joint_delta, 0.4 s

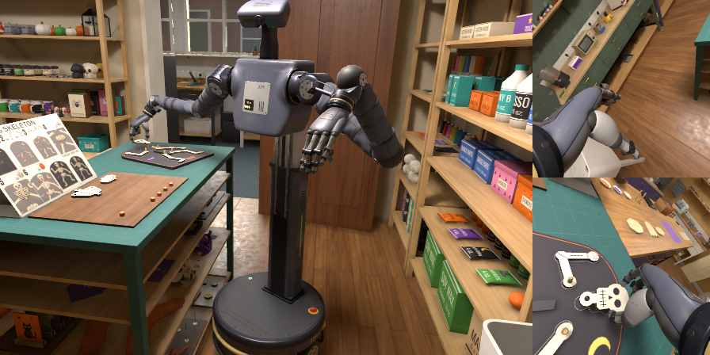R joints -37 51 82 49 75 -75 -61, 104 -826 924, 0 0 -100, 93 -36 0, 35, tips 16 13 124, 15 80 125, 6 45 63, -11 43 56, -22 42 51. L joints 1 57 37 122 66 -100 10, 409 460 1126, 0 0 -100, -100 0 0, 96, tips 15 12 123, 21 -106 124, 4 -106 125, -13 -107 122, -28 -104 102. Torso joints 766. Base. Camera 1185 927 1382, -74 -60 -32, -64 77 3

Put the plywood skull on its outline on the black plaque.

R510510496470508499474485t501515498i502484498m500500500r500500500l500500500 B500500500
